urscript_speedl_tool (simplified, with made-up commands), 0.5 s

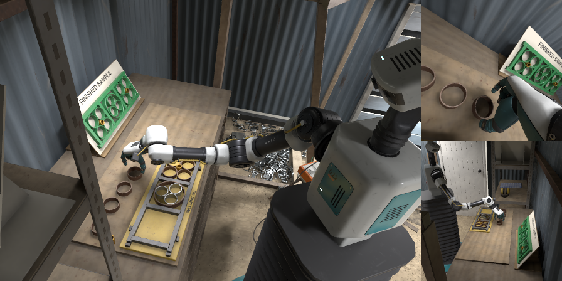R -232 890 823, -1 100 -1, -90 -1 44, 46, tips 15 5 124, 15 88 126, 6 43 74, -10 40 66, -21 39 60. Base. Camera 959, 6 66 75, 100 -9 0

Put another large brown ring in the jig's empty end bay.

speedl(in_tool([-0.001, 0.004, 0.005, 0.00, 0.00, 0.00]), a=5)
rq_move(134)
set_thumb([0.000, 0.000, 0.000])
set_index([0.000, 0.000, 0.000])
set_middle([0.000, 0.000, 0.000])
set_ring([0.000, 0.000, 0.000])
set_little([0.000, 0.000, 0.000])
set_base([0.000, 0.000, 0.000])
